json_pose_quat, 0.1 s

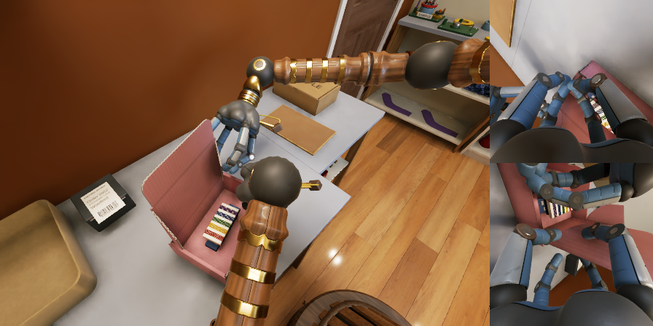R 702 -13 145, -22 82 -53, 59 54 60, 59, tips 0 -40 179, 41 -1 179, 0 38 179, -41 0 179. L 587 -50 91, 36 -36 -86, -93 -6 -37, 0, tips 0 3 170, 14 -1 178, 3 -14 178, -14 -1 178. Base. Camera 379 229 623, 44 -46 -77, -73 -68 -1
{"right": {"position": [0.702, -0.013, 0.145], "rotation": [0.242, -0.226, -0.845, -0.420], "gripper": 0.059, "thumb": [0.000, -0.040, 0.179], "index": [0.041, -0.001, 0.179], "middle": [0.000, 0.038, 0.179], "ring": [-0.041, 0.000, 0.179]}, "left": {"position": [0.587, -0.050, 0.091], "rotation": [0.002, -0.677, 0.686, -0.267], "gripper": 0.000, "thumb": [0.000, 0.003, 0.170], "index": [0.014, -0.001, 0.178], "middle": [0.003, -0.014, 0.178], "ring": [-0.014, -0.001, 0.178]}, "base": [0.000, 0.000, 0.000]}

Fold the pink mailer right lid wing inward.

{"right": {"position": [0.703, -0.007, 0.146], "rotation": [0.241, -0.228, -0.844, -0.421], "gripper": 0.050, "thumb": [0.000, -0.035, 0.179], "index": [0.036, 0.000, 0.179], "middle": [0.000, 0.032, 0.179], "ring": [-0.036, 0.000, 0.179]}, "left": {"position": [0.589, -0.052, 0.077], "rotation": [-0.002, -0.678, 0.688, -0.259], "thumb": [0.000, 0.010, 0.177], "index": [0.008, 0.000, 0.175], "middle": [0.000, -0.007, 0.175], "ring": [-0.008, 0.000, 0.175]}}
